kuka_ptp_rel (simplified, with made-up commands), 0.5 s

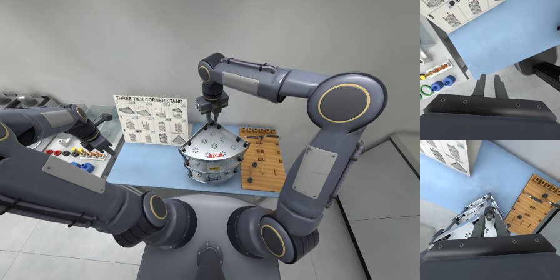R joints -23 38 23 80 -29 80 22, 444 30 333, 0 0 -100, 50 -87 0, 22. L joints 30 7 -12 107 -17 53 -64, 309 476 231, 0 0 -100, -50 -86 0, 20. Torso joints 523. Base. Camera 43 7 784, 55 4 -84, 8 -100 0

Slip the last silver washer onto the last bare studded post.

R: PTP_REL {A1 -0.91, A2 -1.67, A3 0.45, A4 -3.63, A5 1.06, A6 5.04, A7 -1.39}
